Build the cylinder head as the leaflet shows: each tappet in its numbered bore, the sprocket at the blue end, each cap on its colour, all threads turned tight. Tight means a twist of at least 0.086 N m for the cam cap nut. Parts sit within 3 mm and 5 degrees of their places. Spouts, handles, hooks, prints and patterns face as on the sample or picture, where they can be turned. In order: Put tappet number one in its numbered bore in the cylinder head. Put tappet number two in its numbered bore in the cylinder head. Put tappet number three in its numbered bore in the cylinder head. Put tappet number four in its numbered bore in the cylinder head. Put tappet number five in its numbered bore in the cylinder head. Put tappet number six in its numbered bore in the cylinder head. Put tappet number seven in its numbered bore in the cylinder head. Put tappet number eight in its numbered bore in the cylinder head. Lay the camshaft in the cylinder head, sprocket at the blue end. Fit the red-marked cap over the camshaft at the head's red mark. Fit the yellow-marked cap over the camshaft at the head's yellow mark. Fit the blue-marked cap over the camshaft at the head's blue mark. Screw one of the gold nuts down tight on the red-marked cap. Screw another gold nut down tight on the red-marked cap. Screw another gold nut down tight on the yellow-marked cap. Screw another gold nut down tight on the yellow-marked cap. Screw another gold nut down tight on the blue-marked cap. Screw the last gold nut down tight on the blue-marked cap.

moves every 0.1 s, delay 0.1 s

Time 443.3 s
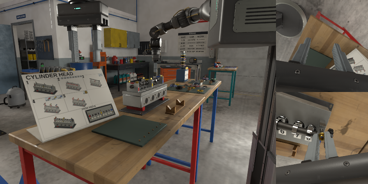C512 R532536596500600500501500600012e577444560 L467505364500600500403500523048e477415308

hold
hold
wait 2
R499500499
R499500499
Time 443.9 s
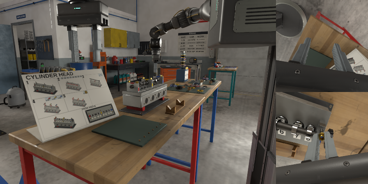C512 R532536596500600500501500600012e578445560 L467505364500600500403500523048e477415308

hold
hold
hold
R500501500
R499503500
